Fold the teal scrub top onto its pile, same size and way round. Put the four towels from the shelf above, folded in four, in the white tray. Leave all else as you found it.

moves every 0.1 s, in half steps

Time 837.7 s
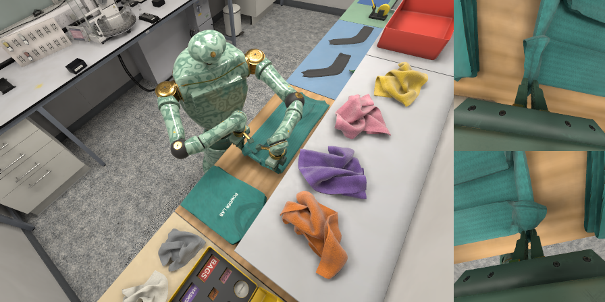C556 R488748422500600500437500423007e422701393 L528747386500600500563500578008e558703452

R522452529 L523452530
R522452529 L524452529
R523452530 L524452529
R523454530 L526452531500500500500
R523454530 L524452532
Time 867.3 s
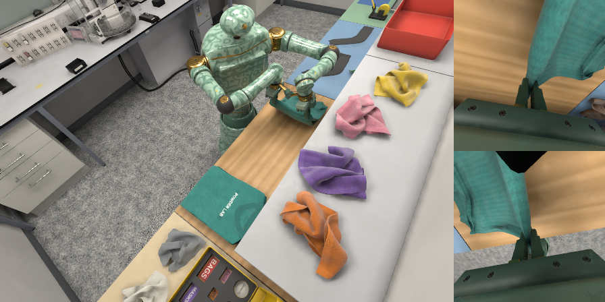C556 R538733484504600506437507423008e474691445 L577732452522597488562496578007e610687514

R506446518 L508446517496500498500
R505446516e517470510 L506446515
R506446515e518472511 L505446516498500501500
R506448518 L508446517498500501500
R506446518 L508446517497500500500
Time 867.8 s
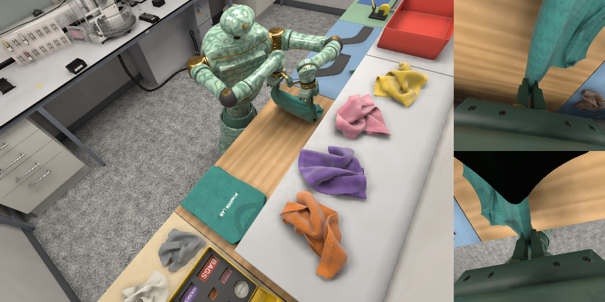C556 R540719488504600506437507423008e479682448 L579718456522596485562498578007e613678519

R506446518 L505446516497500500500
R504450515 L505450516
R503470510 L504468509
R501488504
hold
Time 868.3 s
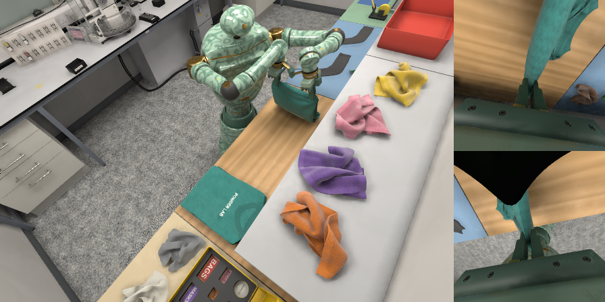C556 R541709491504600506437507423008e481675450 L580708459522596484563499578007e614671522

hold
hold
hold
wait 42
R498496501 L498496501
R498488501497500500500e495476504 L500488503497500500500e499490506
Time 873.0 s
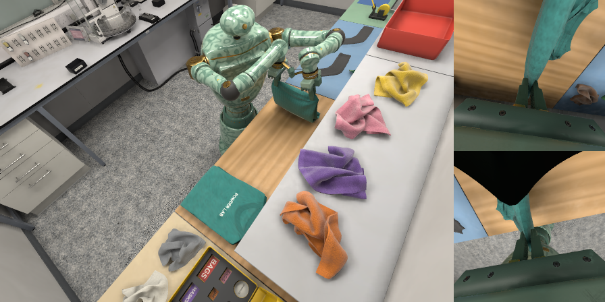C556 R541709491504600506437507423008e481675450 L580708459522596484563499578007e614671522

R498476501e490454507 L500474503e497472510
R498464504e486438511 L498462504e493456510
R498454504e484432512 L497454502e490446510
R500446503e485426514 L498446501e487444510
R498454501e487440512 L498452501e492452509
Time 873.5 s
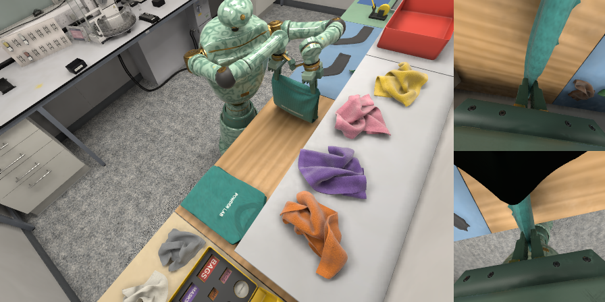C556 R541697491504600505437506423008e478659453 L580696459522596483562499578007e612660524

R498456501e490444513 L498456501e490456507
R498460501e490448513 L498460501e492458509
R498456501e490444513 L500456500e492454509
R500458500e490446513 L501458502e492456509
R498454501e490444513 L501454502e490454507
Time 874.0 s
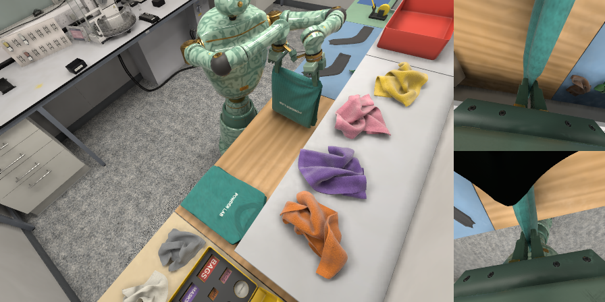C556 R541687491504600505437506423008e475644456 L580686459522596483562499578007e609648526

R498454501e490442513 L498454501e492452506
R498454501e492444513 L498454501e492452506
R500454500e492444513 L498454501e492452506
R500456500e492446513 L500456500e494454505
R500460500e493452510 L500462500e492462503
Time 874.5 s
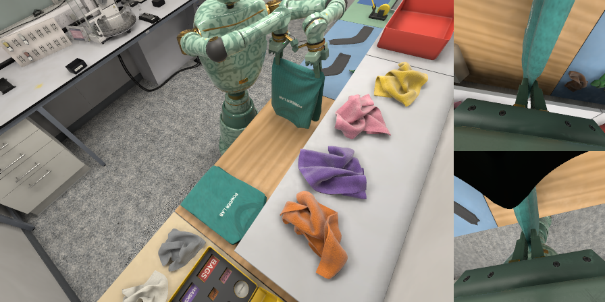C556 R541675491504600505437506422008e473629460 L580674459522596483562499578007e607635528

R500464500e494456509 L500464500e494466502
R500460500e494452509 L500460500e492460503
R498456501e494444512 L500456500e492454503
R498458501e493446510 L498460501500500500500e492456503
R500466500e494452509 L500468500e494464502
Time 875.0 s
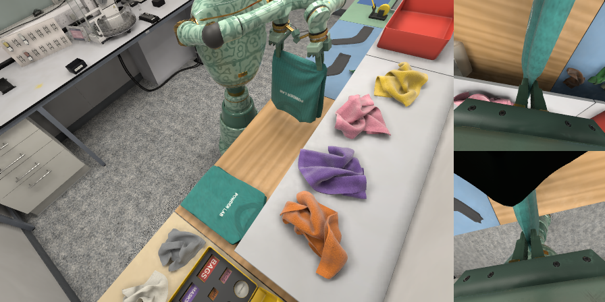C556 R541664491504600505437506422008e471616463 L580663459522596483563499578007e605624529

R500478500e496464505 L500480500e496474501
Re497482502 L500492500
hold
hold
R500496500
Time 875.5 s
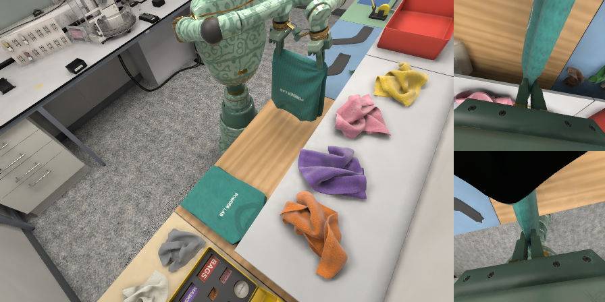C556 R541663491504600505437507422008e471612463 L581662459522596483563499578007e605622529

hold
hold
hold
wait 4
R496498498500498500500
R485498486498492501500 L494498499498492501500
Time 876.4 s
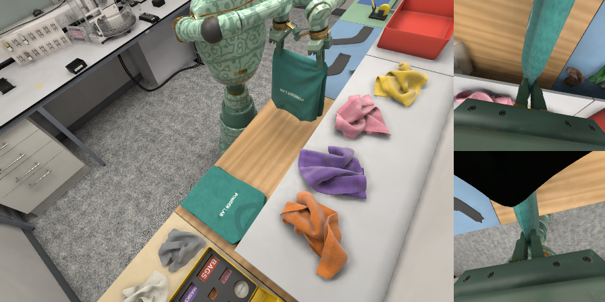C556 R541663491504600505437506422008e471612463 L581662459522596483563499578007e605621529

R474498475494484502500 L490498497496484505500
R466496468491480502500 L486496495493482508500
R465496466491478502500 L486496498492482506500
R466498468493478500500 L487496500494480505500
R468498467491480502500 L486498498495480506500
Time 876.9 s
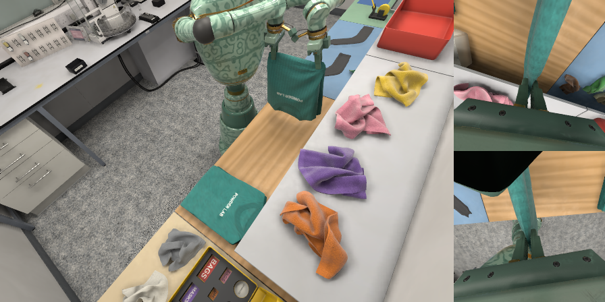C556 R533663483503600499452501412008e463609460 L578662458520596482549506587007e604620529

R469498466491480502500 L486498498493480508500
R469496466491480502500 L484498499492480506500
R469496466491480502500 L484496499492480506500
R471498464491480502500 L483496500493480508500
R472498466491478502500 L483498500493480508500
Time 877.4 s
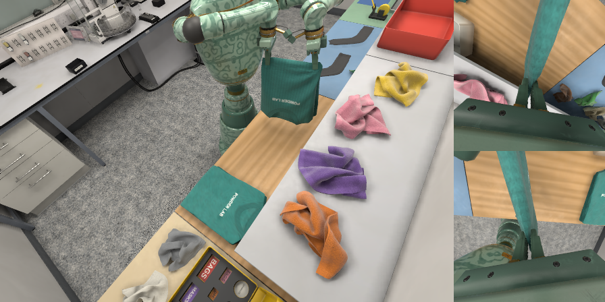C556 R525662473503600492469493405008e455606458 L574661457517596479532515594007e604619529

R474498465491478502500 L483498500495482506500
R474498465491480502500 L482498499495482506500
R473496463493480500500 L480498500492480506500
R474496465491478502500 L480498500492480506500
R475498464491478502500 L478496501493480508500
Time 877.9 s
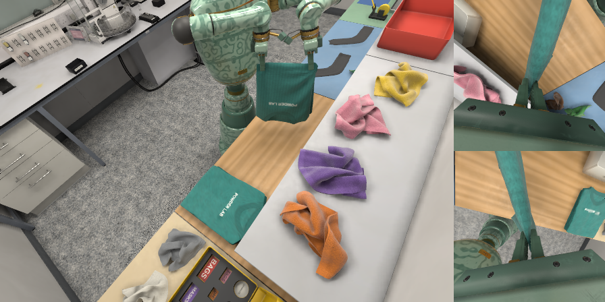C556 R519662464504599486485487402008e446604456 L569661457516596477516521597007e603617528

R477498465491480502500 L478496501495480506500
R477498465491480502500 L478498501495480506500
R478496464491480502500 L477498500493480508500
R478496464493480500500 L476496501492480506500
R478498464492478499500 L476496501492480506500
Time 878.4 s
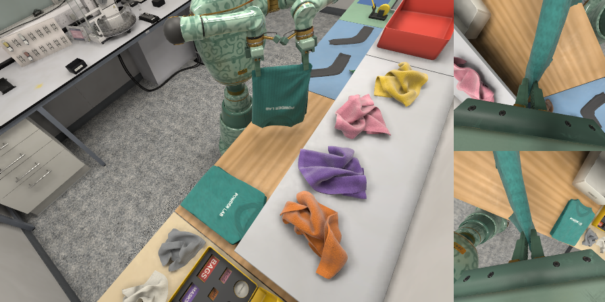C556 R512662454506598479506478403008e438603455 L563661457514595474495527596007e601615527

R478498464490478500500 L476498501493482508500
R481498464491480502500 L474498502493482508500
R482498466491480502500 L474498502495480506500
R484496465491480502500 L474498499495480506500
R483496463491480502500 L472496499493480508500
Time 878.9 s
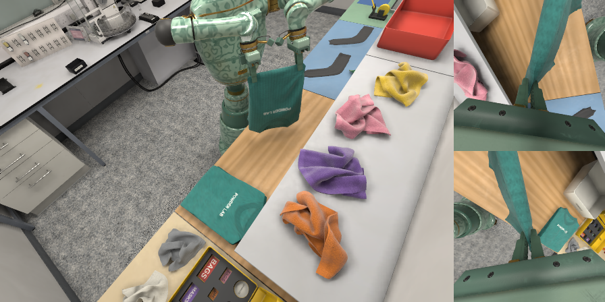C556 R507661444510596472525471408008e430604454 L556661457513595471476531592007e599612525

R483498463491480502500 L470496500492480506500
R483498468491480502500 L473498500494482505500
R488498481494486499500 L483498500496490505500
hold
L501498502500498500500
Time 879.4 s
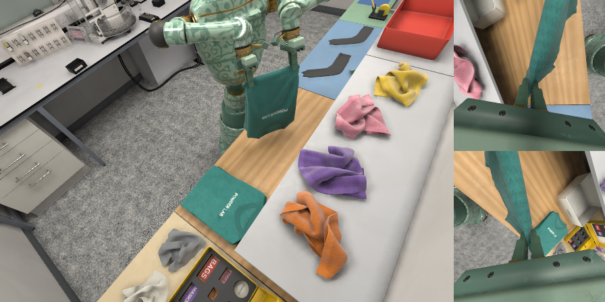C556 R504661437513594469537466413008e425604454 L551660457513594469464534587007e597611524

hold
hold
hold
hold
hold
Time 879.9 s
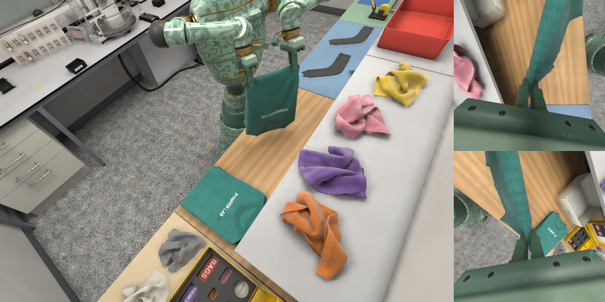C556 R504661437513594469537466413008e425604454 L551660457513594469464534587007e597610523

hold
hold
hold
hold
hold
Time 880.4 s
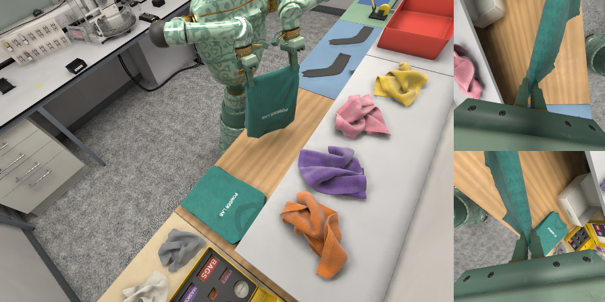C556 R504661437513594469537466413008e425604454 L551660457513594469464534587007e597610523

hold
hold
hold
hold
hold
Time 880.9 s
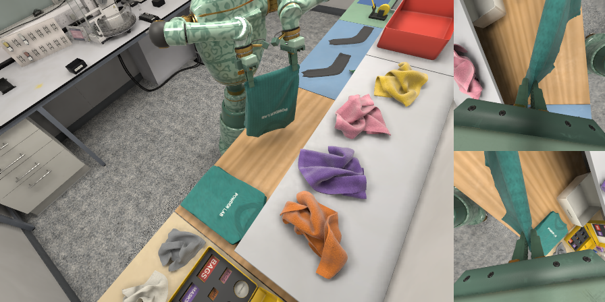C556 R504661437513594469537466413008e425604454 L551660457513594469464534587007e597610523

hold
hold
hold
hold
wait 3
B500499501
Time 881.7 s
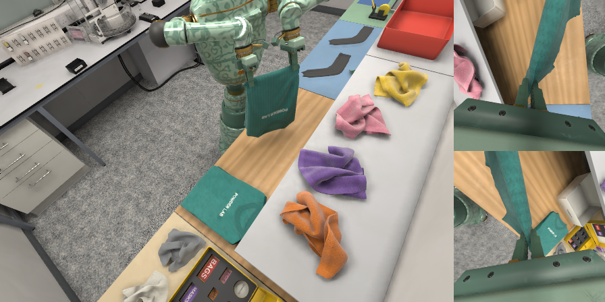C556 R504661437513594469537466413008e425604454 L551660457513594469464534587007e597610523

B501495502
B502489504
B503483507
R496500498 B504477510
B505472512
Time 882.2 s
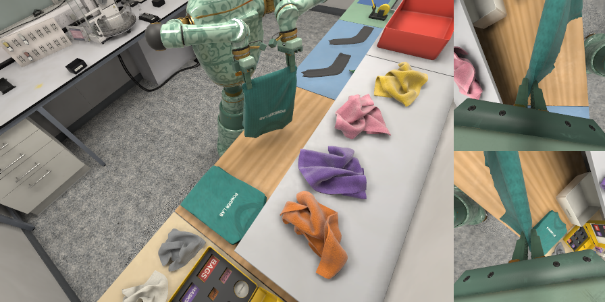C556 R501661434514594469538466414008e421604449 L548660454514594469462534586007e592610522

B507467514
B508463516
B508458518
B509454520
B510450522
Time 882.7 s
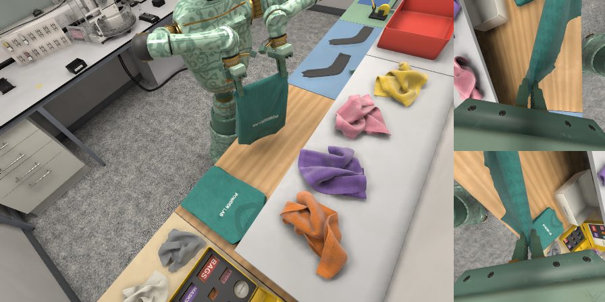C556 R491661424516594470544466417008e411604434 L537660447516594470457534584007e576610517

B511446523
B512442525
B513439526
B513437527
B513435528
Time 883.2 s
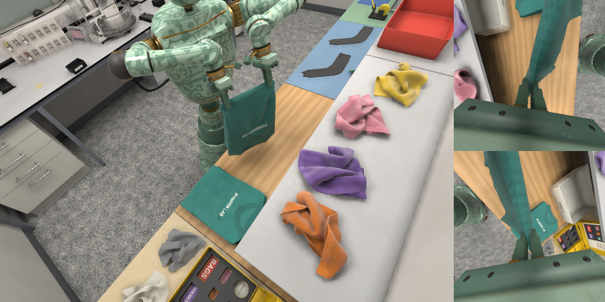C556 R478661406518594472551466421008e397604409 L521660434518594472449534579007e554610507

B513433529
B514432529
B515432529
B515431530
B514431530
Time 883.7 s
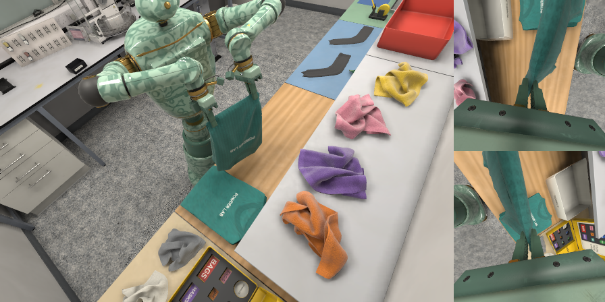C556 R466661387521594474558466426008e384604379 L506660419521594473442534574007e530610494

B514432529
B514434528
B513435528
L501500502 B513436528
B513439527
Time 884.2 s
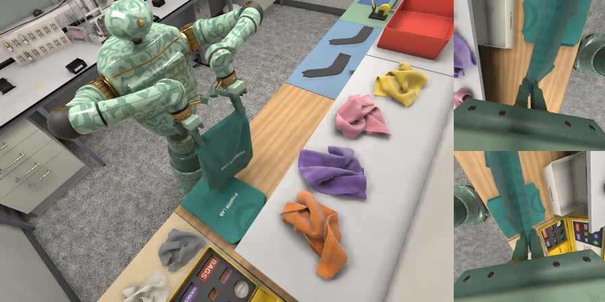C556 R455661365524594476566466433008e374604349 L492660401524594476434534567007e507610478

B512442525
B511445523
B510449522
B509453520
B508457518
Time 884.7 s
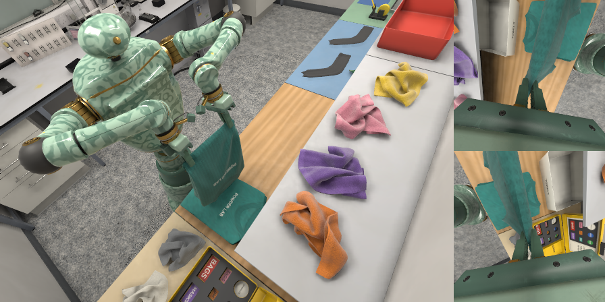C556 R447661345526594478572466439008e369604324 L480660384526594478428534561007e490610464

B508462516
B507467515
B505472513
B504476510
B503482507
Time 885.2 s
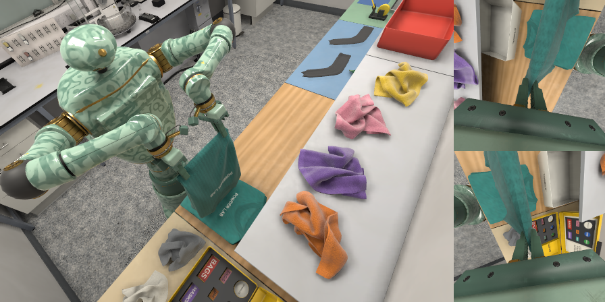C556 R444661334527594480575466443008e367605309 L475660375527594480425534557007e481610455

B503488505
B501494503
hold
hold
hold
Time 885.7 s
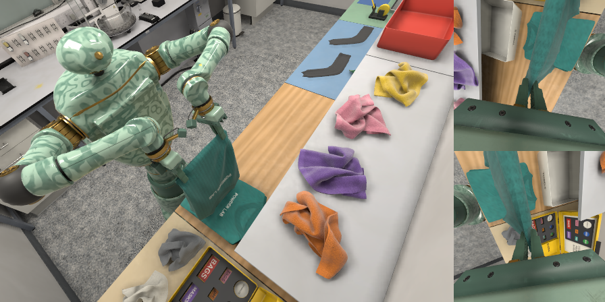C556 R443661331527594480576466444008e366604306 L474660372527594480425534556007e479610453

hold
hold
hold
hold
hold
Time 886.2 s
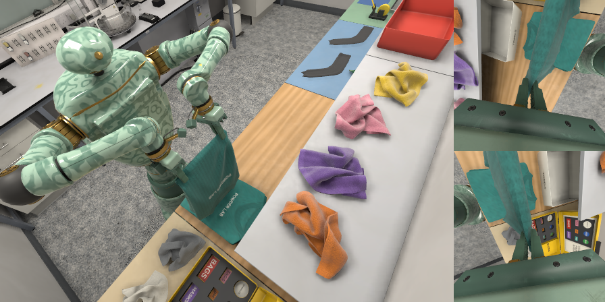C556 R443661332527594480576466444008e366604306 L474660372527594480425534556007e479610453

hold
hold
hold
hold
hold
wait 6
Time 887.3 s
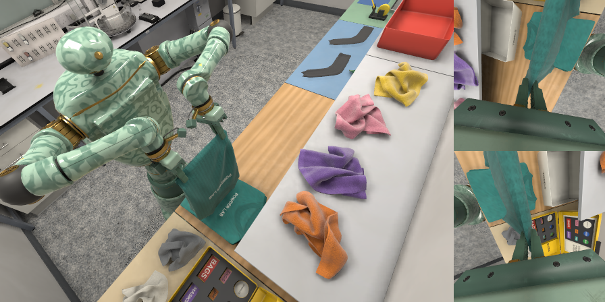C556 R443661331527594480576466444008e366604306 L474660372527594480425534556007e479610453

R516500488 L516500488
R534502475499500498500 L534502475499500498500
R543504471 L543504471
R543502471498500497500 L543504471499500498500
R541500472 L541502472498500497500
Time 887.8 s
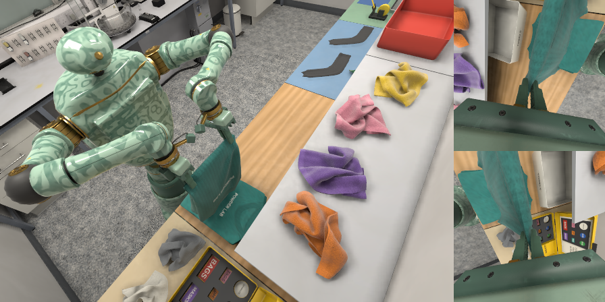C556 R451662326528594479575465444008e370606307 L482661367528594480425534556007e479613449

R540500473498500497500 L538502471
R540502470 L540502470
R542502469498498497500 L540504470498498497500
R542502469 L540502470
R540502473498500497500 L541502472498500497500
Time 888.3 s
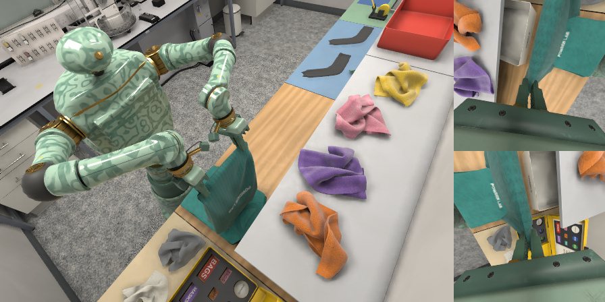C556 R462663317529593478575464445008e377609310 L493662358530593479425537556007e478617442

R540502473 L541502472
R541502472498500497500 L540502470
R540500470498500497500 L540502470496500498500
R540502470498500497500 L540502470
R541500472498500497500 L540502470498500497500
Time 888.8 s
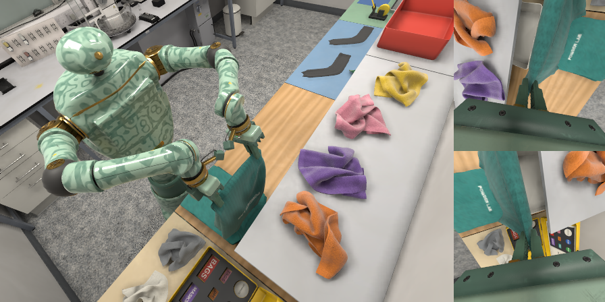C556 R473664309531592477574462444008e384613314 L504663350530592477426538556007e476622434

R541500472498500497500 L541500472
R543500471498500497500 L540502470498500497500
R540502473 L538504471
R527510480 L527508480
R516516488 L516516488
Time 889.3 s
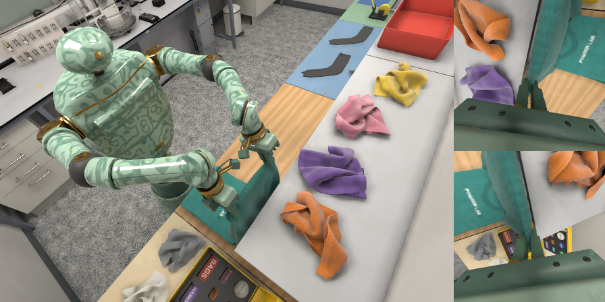C556 R483665302532592476573461445008e394618322 L514665343531592476427540556007e471625423

R506522495 L506520495498498497500
R503524500 L502524499
R500526500499500498500 L500526500
R498526501 L498526501500500500500
R491526504 L492526506
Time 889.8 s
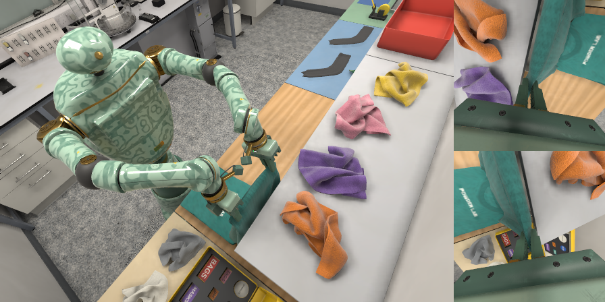C556 R485671301532591476573460445008e395622321 L515671342533591476427541555007e471629423

R482526513 L484526512
R479526516 L480526517
R478526517501500502500 L478526517501500502500
R479526516 L479526516e512500519
R479526516501498502500 L481526514e511504522
